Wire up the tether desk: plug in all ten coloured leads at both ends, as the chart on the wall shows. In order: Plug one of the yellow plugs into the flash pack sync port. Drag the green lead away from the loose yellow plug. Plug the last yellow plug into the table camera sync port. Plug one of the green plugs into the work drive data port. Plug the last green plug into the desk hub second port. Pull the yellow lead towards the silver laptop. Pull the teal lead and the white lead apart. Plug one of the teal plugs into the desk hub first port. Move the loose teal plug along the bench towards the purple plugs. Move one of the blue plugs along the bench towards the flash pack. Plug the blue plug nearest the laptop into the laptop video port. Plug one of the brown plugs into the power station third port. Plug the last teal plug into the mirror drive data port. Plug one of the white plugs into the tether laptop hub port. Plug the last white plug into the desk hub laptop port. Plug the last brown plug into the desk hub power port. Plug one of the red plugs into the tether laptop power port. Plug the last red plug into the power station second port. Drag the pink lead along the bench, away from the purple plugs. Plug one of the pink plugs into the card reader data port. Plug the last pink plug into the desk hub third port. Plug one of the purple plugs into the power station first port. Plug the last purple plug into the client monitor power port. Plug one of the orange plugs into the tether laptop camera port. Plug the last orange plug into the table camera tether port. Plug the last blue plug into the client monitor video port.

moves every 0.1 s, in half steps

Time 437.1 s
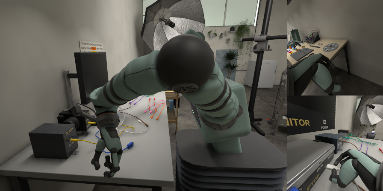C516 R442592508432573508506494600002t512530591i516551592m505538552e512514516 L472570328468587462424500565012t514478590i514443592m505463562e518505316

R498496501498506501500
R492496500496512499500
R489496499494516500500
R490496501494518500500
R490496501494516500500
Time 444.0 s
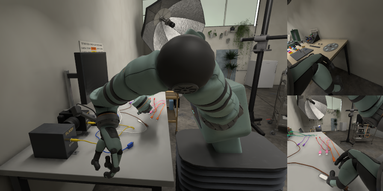C516 R496589465460573555581500559010t514523590i514556592m505537562e500516484 L472570328468587462424500565012t514478590i514443592m505463562e518505316

R502538508499508498500
R495526514
R498514509
R501504504
R502500501
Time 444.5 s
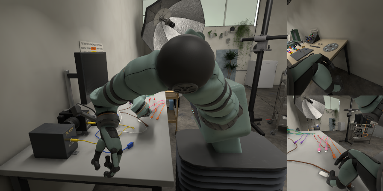C516 R495594467462574555582500557010t514523590i514556592m505537562e498521485 L473570328468587462424500565012t514478590i514443592m505463562e518505316

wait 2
R501498504
hold
R502498501
hold
R501500504t500498500i500502500
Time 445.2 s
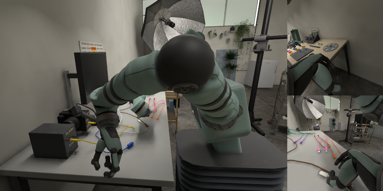C516 R495595467462574555582500557010t514523590i514556592m505537562e498521485 L472570328468587462424500565012t514478590i514443592m505463562e518505316

R493514514500502500500
R484530525
R481538528498500501500
R483536527
R490528517
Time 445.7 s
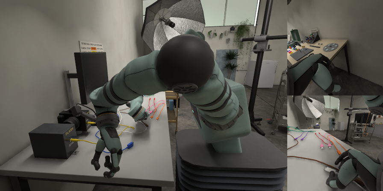C516 R491603473462574555583500556013t514521590i514558592m505537562e497526488 L472570328468587462424500565012t514478590i514443592m505463562e518505316

R500522506
R504512501
R502506501
hold
Rt499500500i499500500
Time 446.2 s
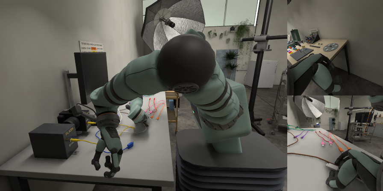C516 R491606473462574555583500556013t515521590i515557591m505537562e496529488 L473570328468587462424500565012t514478590i514443592m505463562e518505316

hold
hold
hold
Rt499505501i500496501
hold
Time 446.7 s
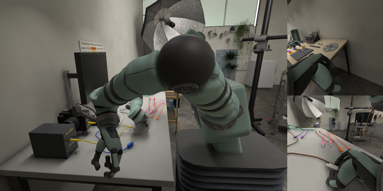C516 R491606473462574555583500556010t515523591i515556591m505537562e496529488 L473570328468587462424500565012t514478590i514443592m505463562e518505316

hold
R501502502t499503500i500495501
Ri500495500
Ri500495500
R501502502t499497500i500495500
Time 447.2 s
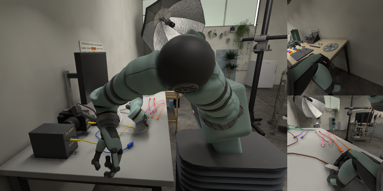C516 R491606473462574555583500556005t515526591i515551592m505537562e496529488 L473570328468587462424500565012t514478590i514443592m505463562e518505316

Ri501495500
hold
Ri500495500
Ri500495500
Rt499500500i500495500
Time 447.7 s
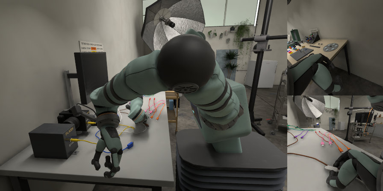C516 R491606473462574555583500556006t515523591i515547592m505537562e496529488 L473570328468587462424500565012t514478590i514443592m505463562e518505316

hold
Rt500511496i502491495m500500499
Rt502520490i504484488m500500497
Rt503526484i505478481
Rm500500497
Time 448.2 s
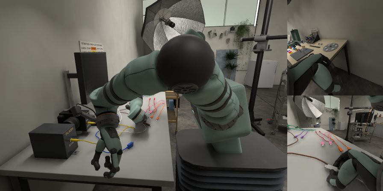C516 R491606473462574555583500556004t516525591i516546592m506537559e496529488 L472570328468587462424500565012t514478590i514443592m505463562e518505316

Rt502525484m500500497
Rt502525484i505478482
Ri505478482m500500497
Rt502525483
Ri506477481m500500498
R501498502m500500498
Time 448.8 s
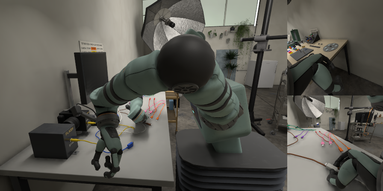C516 R491606473462574555583500556003t517526591i516546592m506537555e496529488 L473570328468587462424500565012t514478590i514443592m505463562e518505316

R501492502
R503484503
R503476503t502525484i506477481m500501499
R500466500500498500500t501521487i505480485m500501498
R498458499500494500500t500517491i504483489
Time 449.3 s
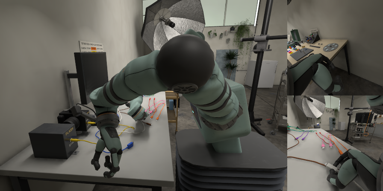C516 R490601473462574555582500557003t516526591i515546593m506538553e497525489 L472570328468587462424500565012t514478590i514443592m505463562e518505316

R496458499500492500500t500514493i503486491e509474504
R496462501500494500500e509476502
R496470501500494500500
R496476501
R498482501500498500500
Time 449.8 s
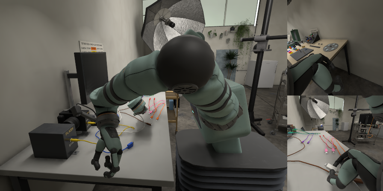C516 R488592473459575552579500562003t516526592i516546593m506538552e500517489 L472570328468587462424500565012t514478590i514443592m505463562e518505316

hold
hold
hold
hold
R500476500500496500500
R496452499500490500500
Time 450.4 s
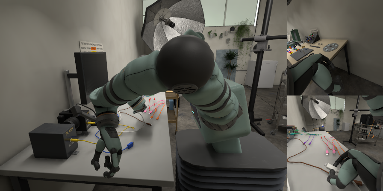C516 R488588472457575551577500564003t516526592i516546593m506538552e501515489 L472570328468587462424500565012t514478590i514443592m505463562e518505316

R493428498500486500500
R489410497499484498500
R487404497499484498500t501516492i503485490m500500501
R487404497500482500500t502519490i504483488
R483410507498478499500t502521488i504481486
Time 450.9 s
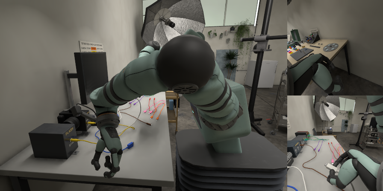C516 R483564471450576542565500576003t516526592i515546593m506538553e514495489 L472570328468587462424500565012t514478590i514443592m505463562e518505316

R480422520497474497500t502523486i505479483
R477456539497470495500t503525484i506478481
R475490554496470493500t503527482i506476479
R474516565498470492500
R476534571498468492500e504534584
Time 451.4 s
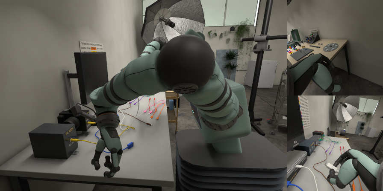C516 R476559484446581524540499591003t516526592i515546593m506538553e525489502 L472570328468587462424500565012t514478590i514443592m505463562e518505316

R477542575495468491500i506476478e505546594
R477542575495470491500e512544584
R479538568498472492500
R481536561500474494500
R486528549500480494500
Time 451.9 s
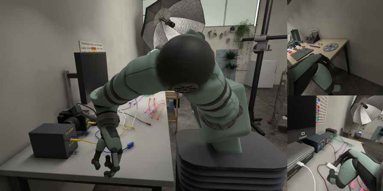C516 R470570502449586508514499599003t516527592i515546593m506538553e529500524 L473570328468587462424500565012t514478590i514443592m505463562e518505316

R491520536499486496500
R496510518499492498500
R500502506t501523485i505478482m500500499
Rt500519488i504482486m500501498
Rt500515492i503485490
